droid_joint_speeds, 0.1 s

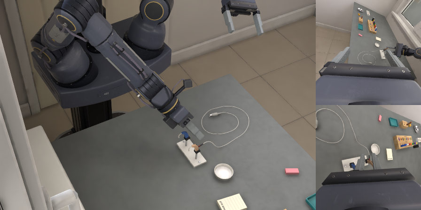R joints -22 45 1 109 22 -12 86, 537 50 100, 58 44 -69, 81 -20 55, 22. L joints 45 -13 -8 129 67 55 77, 368 352 274, 85 -33 -42, -20 -93 32, 110. Torso joints 493. Camera 1248 -589 1208, -57 39 -72, 54 84 3

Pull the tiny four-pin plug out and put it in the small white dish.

[0.17, 0.18, 0.09, -0.13, -0.11, -0.04, -0.02, 0.83, 0.00, 0.00, 0.01, 0.00, 0.00, -0.01, 0.00, 0.00, -0.001]
